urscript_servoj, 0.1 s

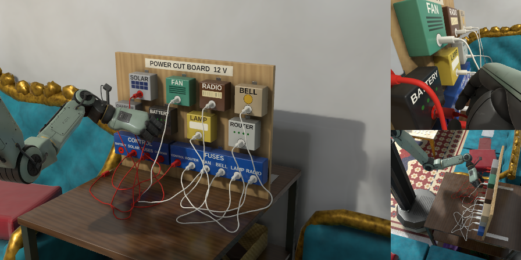R joints -14 22 87 -55 -79 114, 759 -24 188, 71 -13 -69, -4 -99 14, 9, tips 22 36 129, 24 76 130, 8 53 90, -13 48 80. Torso joints 645. Base. Camera -471 -949 694, 81 50 -31, 52 -85 -1
servoj([-0.2434, 0.3858, 1.5251, -0.9655, -1.3856, 1.9944])
rq_move(235)
set_thumb([0.022, 0.036, 0.129])
set_index([0.024, 0.076, 0.130])
set_middle([0.008, 0.053, 0.090])
set_ring([-0.013, 0.048, 0.080])
set_torso([0.645])
set_base([0.000, 0.000, 0.0000])

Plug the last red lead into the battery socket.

servoj([-0.2414, 0.3848, 1.5292, -0.9613, -1.3806, 1.9873])
set_index([0.023, 0.077, 0.130])
set_middle([0.008, 0.053, 0.089])
set_base([0.000, 0.000, 0.0002])
